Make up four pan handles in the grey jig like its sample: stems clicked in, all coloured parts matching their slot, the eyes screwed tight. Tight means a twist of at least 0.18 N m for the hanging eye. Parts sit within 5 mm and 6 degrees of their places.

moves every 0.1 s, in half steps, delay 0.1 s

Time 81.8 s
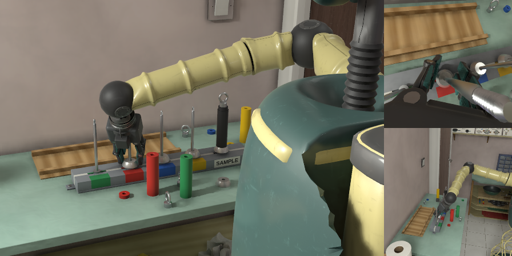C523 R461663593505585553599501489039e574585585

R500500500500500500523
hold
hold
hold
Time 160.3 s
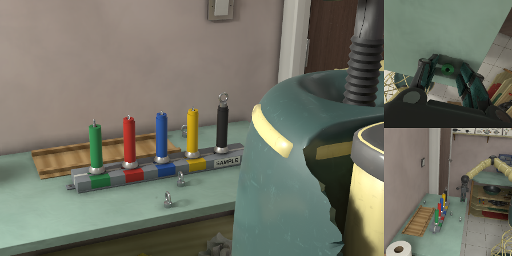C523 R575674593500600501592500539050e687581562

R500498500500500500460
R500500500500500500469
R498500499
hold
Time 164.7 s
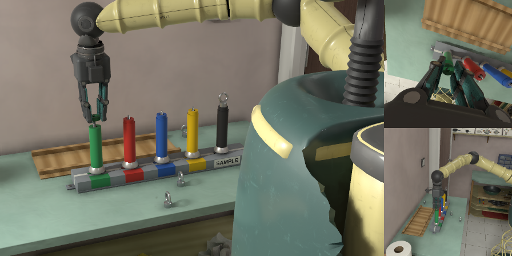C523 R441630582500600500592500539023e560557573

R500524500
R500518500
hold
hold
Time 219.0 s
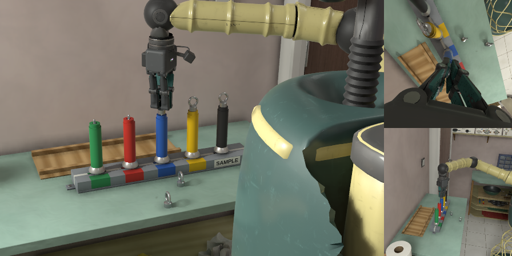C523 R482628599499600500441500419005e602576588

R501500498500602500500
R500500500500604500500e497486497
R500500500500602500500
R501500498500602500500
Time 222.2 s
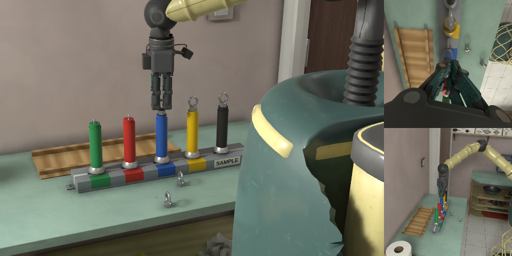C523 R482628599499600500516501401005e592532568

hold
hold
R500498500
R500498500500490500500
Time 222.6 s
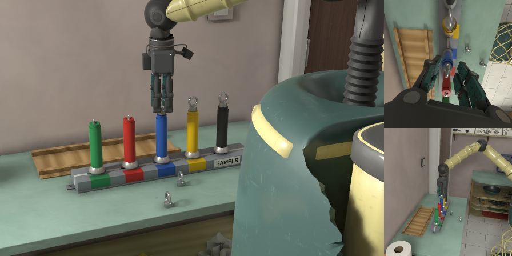C523 R482628599499600500515500401038e592532568

R500500500500450500500
R500500500500412500500
R500500500500396500500
R498500499500392500500
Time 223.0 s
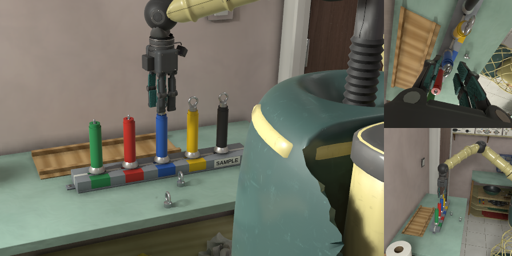C523 R482628599499600500573501432038e595538572

R499500498500392500500e517546528
R498500499500394500500
R500502500500394500500
R500500500500392500500
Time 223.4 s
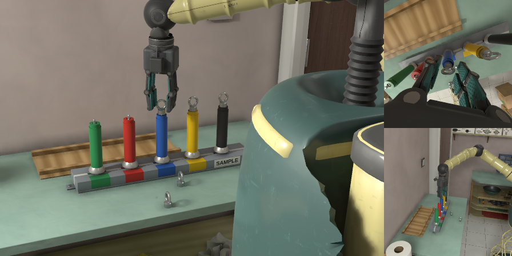C523 R482628599499600500600501496038e599547578

R499500498500394500500
R500500500500396500500
R500500500500398500500
R500500500500398500500
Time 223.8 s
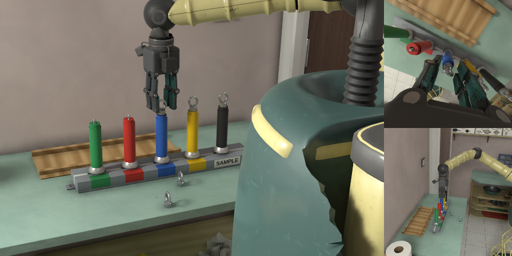C523 R482628599499600501565500576038e600554581

R500500500500398500500
R498500499500398500500e505536514
R498500499500398500500
R501502498500398500500
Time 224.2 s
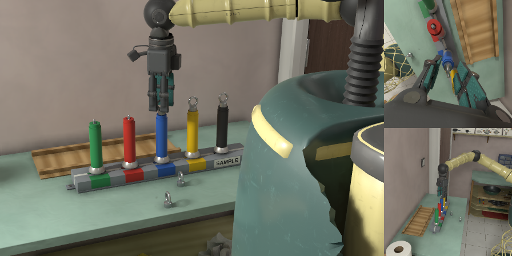C523 R482628599499600501493499600038e602561584

R501500498500398500500
R500500500500398500500
R500500500500398500500
R500502500501398498500
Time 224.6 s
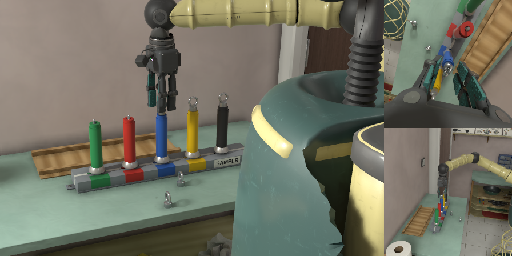C523 R482628599499600501425499566038e602566585

R500500500501398498500
R499500498500398500500e500528508
R499500498500398500500
R500500500500398500500
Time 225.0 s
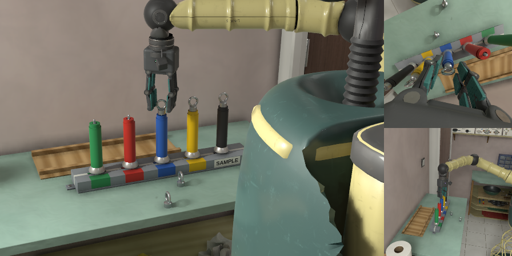C523 R482628599499600501400499504038e603571587

R500500500500398500500
R498500499500398500500
R500498500501398498500
R500500500501398498500e496522505
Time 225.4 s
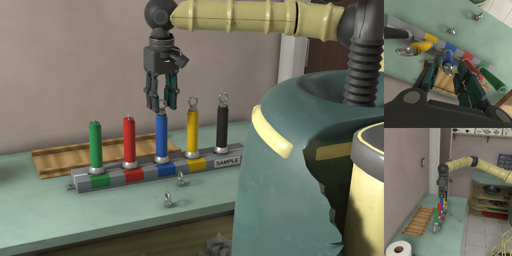C523 R482628599499600501426500432038e602575588

R499500498500398500500
R501500498500424500500
R500500500500466500500
hold
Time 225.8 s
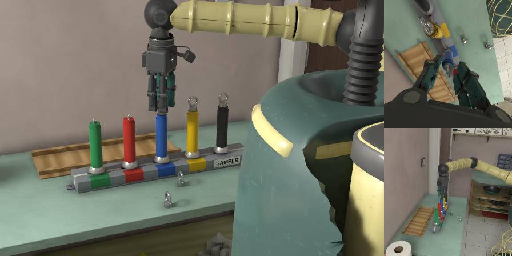C523 R482628599499600500472500404038e602578588

hold
R500500500500502500462
hold
R501498498500500500500
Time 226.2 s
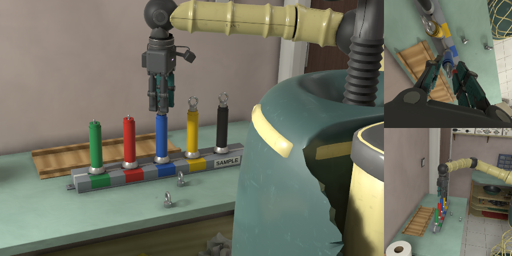C523 R482628599499600500472500404013e602578588

hold
R500498500
R500498500500528500500
R498498499500570500500
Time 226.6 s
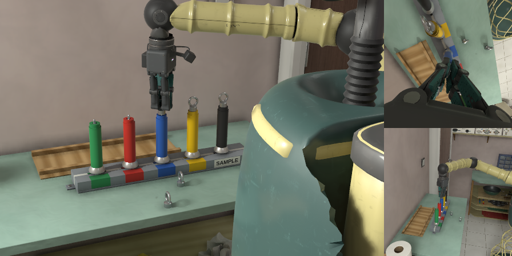C523 R482628599499600500464500407005e602578588

R498498499500594500500
R500498500500600500500e501486496
R500498500500602500500
R499498498500602500500
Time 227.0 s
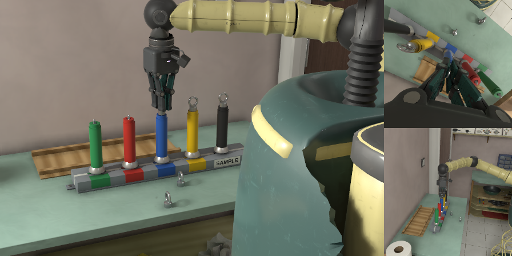C523 R482628599499600500406499465005e602574587

R499498498500602500500
R500498500500602500500
R500498500500604500500e499484496
R499498498500604500500
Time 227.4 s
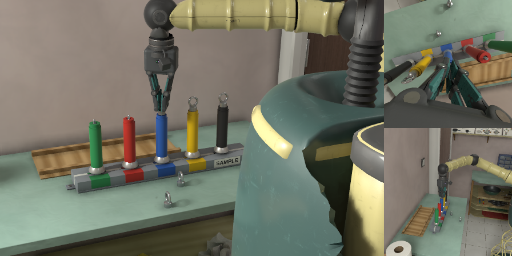C523 R482628599499600500405499532005e602570586

R498498499500602500500
R500498500500602500500
R500498500500602500500
R499498498500602500500
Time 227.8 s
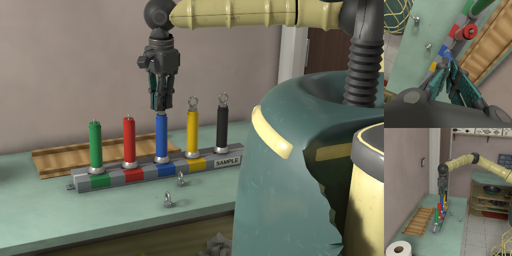C523 R482628599499600500464499593005e602564585

R499498498500602500500e496478493
R500498500500602500500
R499498498500602500500
R499498498500604500500
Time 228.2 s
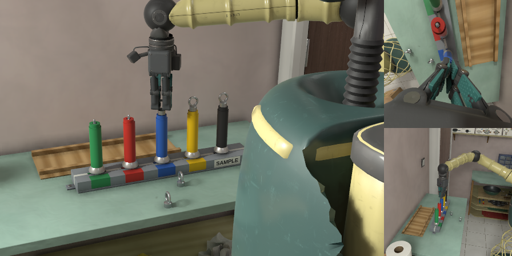C523 R482628599499600501540500592005e601559583

R499498498500602500500
R499498498500602500500e494474490
R499498498500602500500
R499498498500604500500
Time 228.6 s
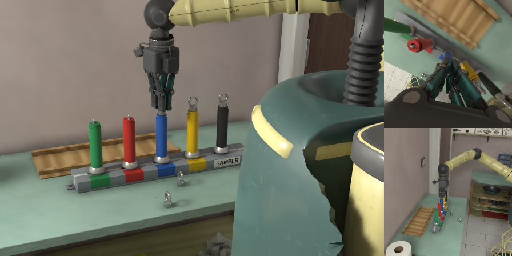C523 R482628599499600501593501537005e600553580

R499498498500606500500
R499498498500608500500
R499498498500608500500
R499498498500608500500
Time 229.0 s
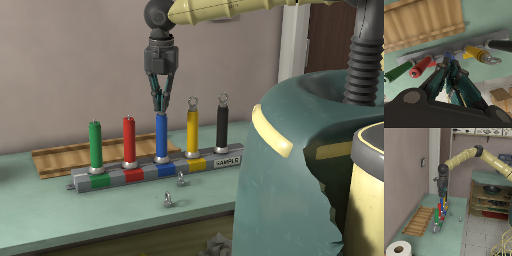C523 R482628599499600501590501457005e598544576

R499498498500606500500
R499498498500606500500
R499498498500608500500e485466477
R499498498500598500500
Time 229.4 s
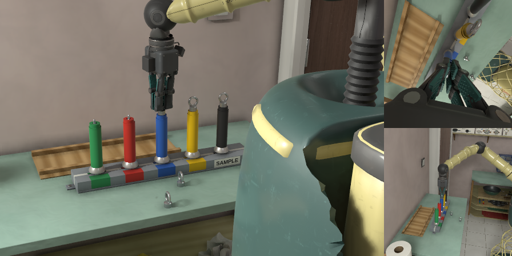C523 R482628599499600501540501408005e594536571

R499498498500558500500
hold
hold
R498498499500500500532
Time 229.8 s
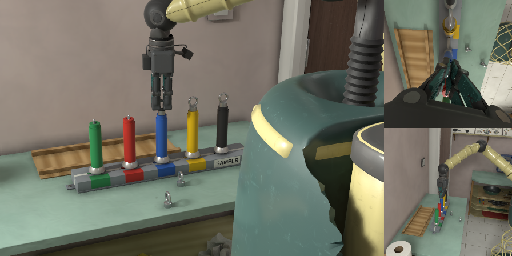C523 R482628599499600501515501401005e593533569

hold
hold
hold
R502500501500498500500
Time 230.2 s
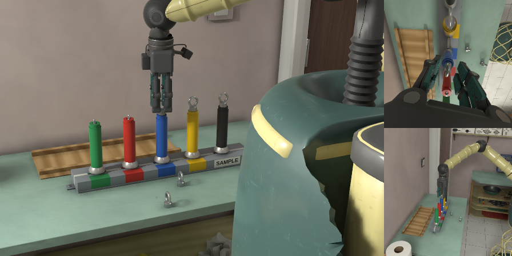C523 R482628599499600501515501401038e593533569

R501500498500470500500
R501500498500428500500
R500502500500402500500
R499500502500394500500
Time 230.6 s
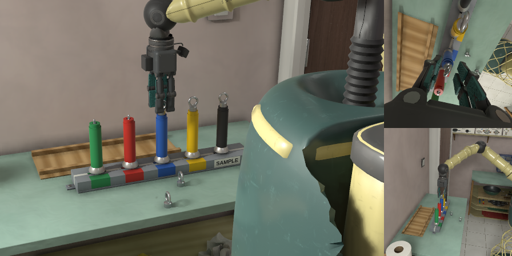C523 R482628599499600501566501425038e595538573

R500500500500392500500
R499500498500392500500
R500500500500394500500
R500500500500394500500
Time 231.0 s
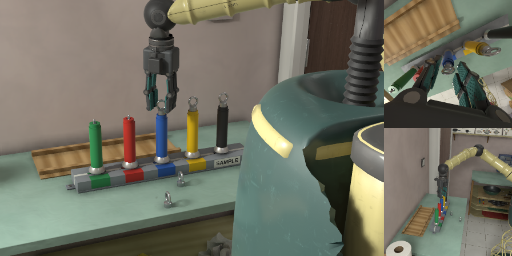C523 R482628599499600501599501486038e599547577

R500500500500394500500
R501500498500394500500
R500500500500396500500
R500500500501398498500e504538516
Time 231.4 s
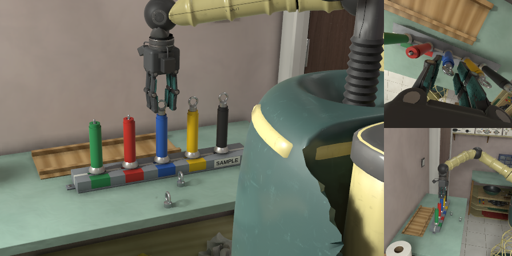C523 R482628599499600500579501562038e601554581

R498500499500398500500
R498500499500398500500
R501500498500398500500
R501500498500398500500
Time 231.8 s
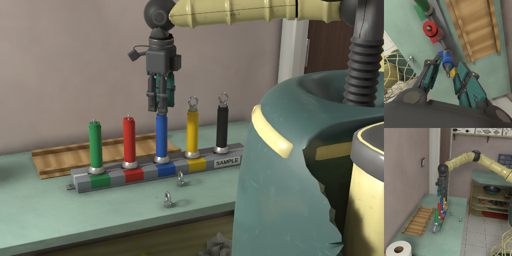C523 R482628599499600501503499600038e602561584

R500500500500398500500
R500500500500398500500
R500500500500398500500
R501502498501398498500
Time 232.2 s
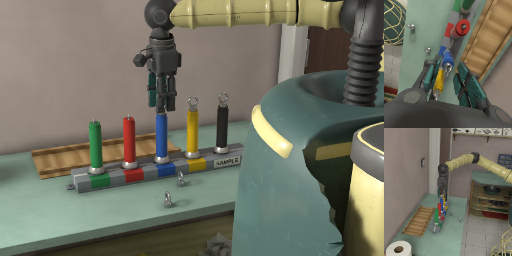C523 R482628599499600500431499573038e602566585

R498500499501398498500e498526508
R498500499500398500500
R500500500500398500500
R500498500500398500500
